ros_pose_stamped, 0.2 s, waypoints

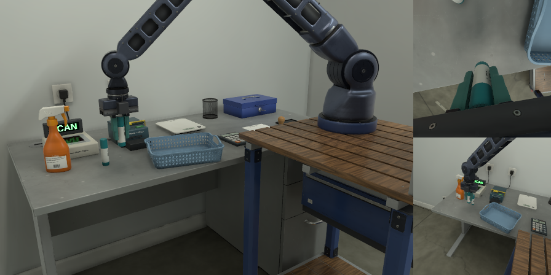R 433 658 138, 0 0 -100, 0 -100 0, 24. Camera -647 1028 464, 80 -52 -29, -54 -84 -1
pose: {position: {x: 0.4334, y: 0.6580, z: 0.1375}, orientation: {x: -1.000, y: -0.001, z: -0.001, w: 0.002}}
gripper: {position: 0.0242}

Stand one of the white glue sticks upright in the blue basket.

pose: {position: {x: 0.4372, y: 0.5978, z: 0.1433}, orientation: {x: -1.000, y: 0.000, z: 0.000, w: 0.000}}
gripper: {position: 0.0001}
